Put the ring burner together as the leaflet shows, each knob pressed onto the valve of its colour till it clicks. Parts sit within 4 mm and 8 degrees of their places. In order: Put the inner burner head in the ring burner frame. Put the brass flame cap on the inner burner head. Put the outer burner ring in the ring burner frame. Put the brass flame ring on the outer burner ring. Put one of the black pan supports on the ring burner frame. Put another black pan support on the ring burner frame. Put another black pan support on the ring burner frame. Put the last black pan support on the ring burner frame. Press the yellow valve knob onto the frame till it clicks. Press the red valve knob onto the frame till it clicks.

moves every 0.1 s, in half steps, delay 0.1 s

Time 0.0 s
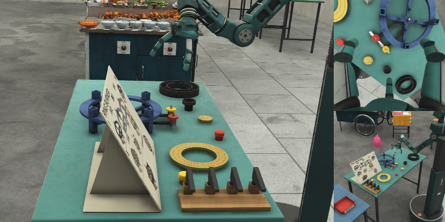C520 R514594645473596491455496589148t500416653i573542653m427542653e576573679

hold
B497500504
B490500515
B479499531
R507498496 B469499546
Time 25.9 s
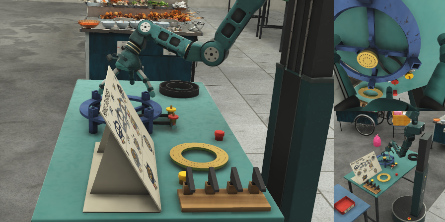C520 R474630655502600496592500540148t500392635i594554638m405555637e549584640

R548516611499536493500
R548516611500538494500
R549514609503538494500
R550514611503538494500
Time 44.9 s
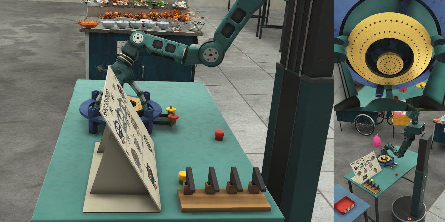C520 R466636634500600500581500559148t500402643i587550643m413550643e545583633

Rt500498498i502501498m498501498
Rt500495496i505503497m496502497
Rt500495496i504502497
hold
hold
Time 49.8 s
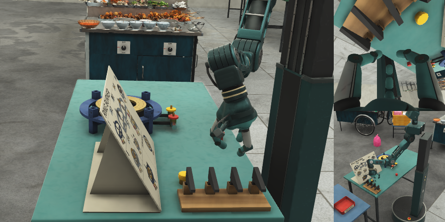C520 R559621515505591540450468580039t500472652i524514652m476514652e567569569

R558520468500482506500
R547516473500486506500
R533512482499490504500
R523506489497494503500
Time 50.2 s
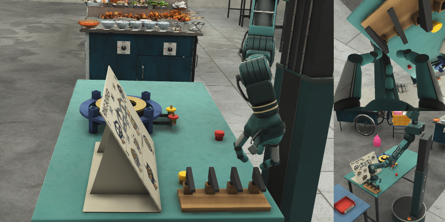C520 R568625510497591541443465574039t500472652i524514652m476514652e573565564

R511502494499496501500
hold
R500500500
hold
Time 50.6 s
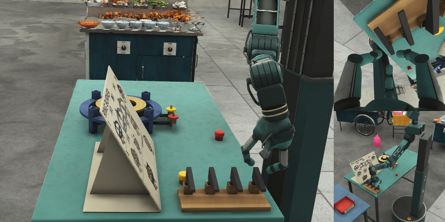C520 R570625509495591540442465573039t500472652i524514652m476514652e574565563

R500504500
R499520501
R497536503499500499500
R497540503
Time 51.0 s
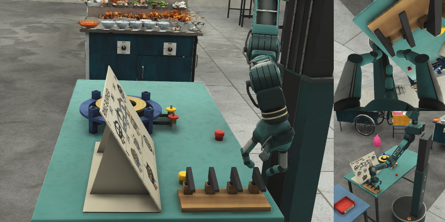C520 R570630509496592540441465573039t500472652i524514652m476514652e574565563

R499532501
R500526500
R500522500t500503500i498499500m502499500
R500516500t500508500i493496500m507496500
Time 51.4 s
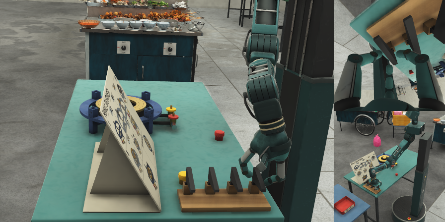C520 R570635509496592540441465573039t500472652i524514652m476514652e573565563

R500508500t500512500i490494500m510494500
R500504500t500512500i490494500m510494500
Rt500504500i497498500m503498500
R500500500t500503498i494497497m505497497
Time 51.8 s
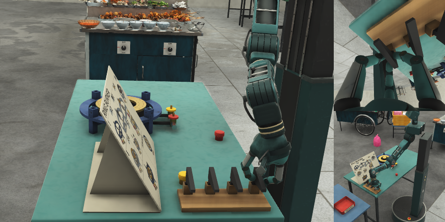C520 R570637509496592540441466573018t500484652i516509653m485508652e573564563

Rt500507495i488493492m510494493
Rt500510494i485492491m513493492
Rt500508496m510494494
Rt500507497i484491491m509495496
hold
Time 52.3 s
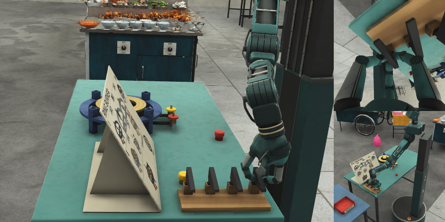C520 R570637509496592540441466573011t500488650i515509652m490506650e573564563

Ri483490491m508496497
Rm508496496
Ri483490490m508497496
Ri483489490m508497496
Ri483489490m508497496
Ri483489490m508497496
Ri483489490m508498496
Rt501505498i483489489m508498496
R500488500t501505498i483489489m508498496
R500474500t501505498i483489489m508498496
R500460500t501505497i483489489m508499496
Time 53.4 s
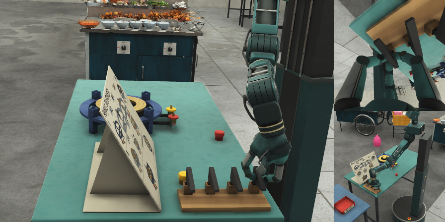C520 R570634509496592540441466573011t500488650i515509652m490506650e573565563

R500452500t500507497i485491492m509495495
R493438501499498504500t500508495i483490490m511494493
R477424503496494510500t500510495i481489489m513492492
R455416505491488520500t500510494i478487486m514492490
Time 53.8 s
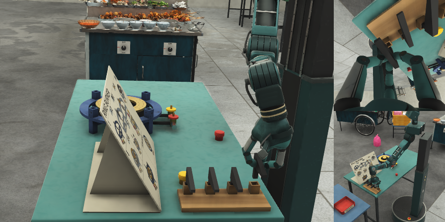C520 R568622509492592538441465573009t500490649i516509652m491505649e574567565

R429420508487480530500
R409426511486476537500i478487487
R398434511486474540500
R397440512489474540500
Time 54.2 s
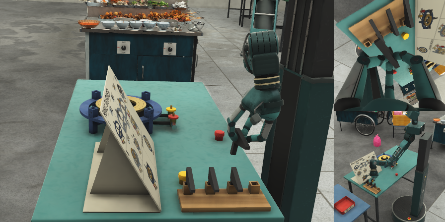C520 R550607510466590525439458567008t500491648i516509653m492505648e572570569

R395442514490474541500
R395444516493474541500
R395444522496476541500
R395442528497476540500
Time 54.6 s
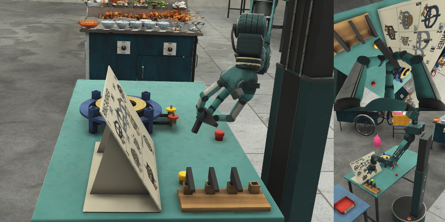C520 R525593514435575510442443558008t500491648i516509653m492504648e569573573

R395442533500476537500
R394444538501474535500
R392448542503474534500
R394450546507474533500
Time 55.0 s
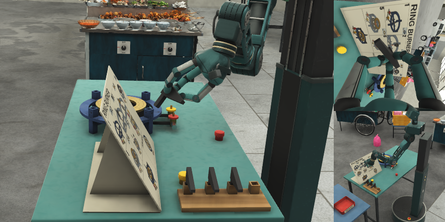C520 R502582522418557497448429547008t500492648i516509653m492504648e563576579

R394452549510474530500
R394456552514470528500
R395462556518468527500
R395468562521466524500
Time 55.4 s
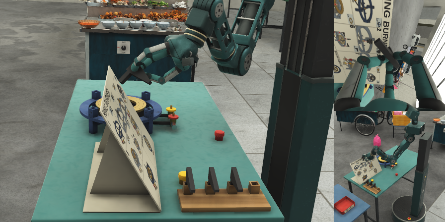C520 R482573532411543485454417531007t500492648i516509653m492504648e555577586

R396474566524464521500
R399482569528462520500
R405490575531460517500
R409498582532460513500
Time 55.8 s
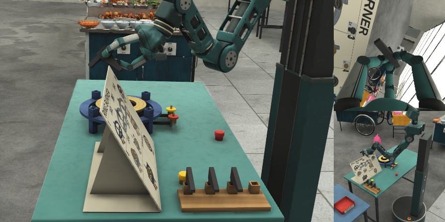C520 R461570546412536469462408502007t500492648i516509653m492504648e545576595

R418506587534458509500
R426518593534456506500
R437526599535456502500
R449536602537458497500
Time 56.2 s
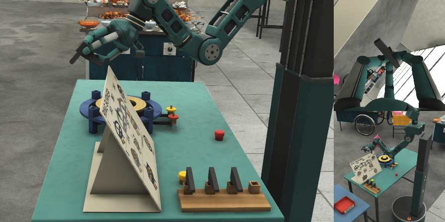C520 R445574567425544451471411465007t500492648i516509653m492504648e534573606

R460544602537460495500
R473556600537462489500
R483564596537464483500
R494572590538464479500
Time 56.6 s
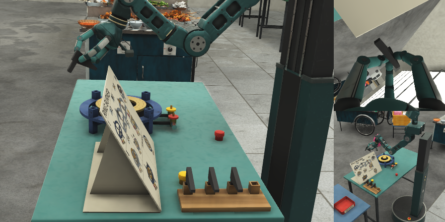C520 R440587588445564446476426437007t500492648i516509653m492504648e526569615

R502574588538466476500
R511576582537470475500
R517578576537472475500
R519572565535474476500
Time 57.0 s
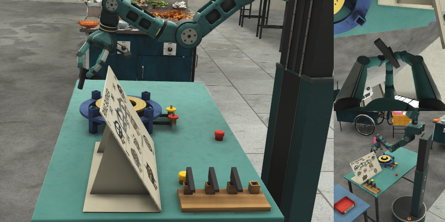C520 R443604605470585456482450416007t500492648i516509653m492504648e521564620

R518560552530476479500
R517544540523482483500
R513532527517488489500
R507518516511494494500
